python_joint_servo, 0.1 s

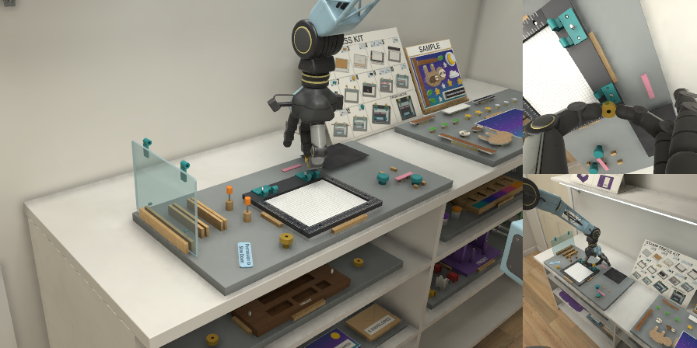R joints -24 43 -7 94 7 43 27, 735 228 927, -1 -1 -100, 97 -24 -1, 20, tips 0 -24 158, 30 111 168, 0 19 160, -30 110 168. Torso joints 540. Base. Camera -283 802 1439, 83 -37 -43, -39 -92 3
arm.servo_j([-0.418, 0.757, -0.129, 1.648, 0.125, 0.757, 0.471])
arm.gripper.move(0.020)
arm.move_thumb(0.000, -0.024, 0.158)
arm.move_index(0.030, 0.111, 0.168)
arm.move_middle(0.000, 0.019, 0.160)
arm.move_ring(-0.030, 0.110, 0.168)
torso.move(0.540)
base.move(0.000, 0.000, 0.000)

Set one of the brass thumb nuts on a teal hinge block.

arm.servo_j([-0.423, 0.767, -0.124, 1.634, 0.127, 0.755, 0.472])
arm.gripper.move(0.005)
arm.move_thumb(0.000, -0.023, 0.157)
arm.move_middle(0.000, 0.015, 0.159)
arm.move_ring(-0.030, 0.111, 0.168)
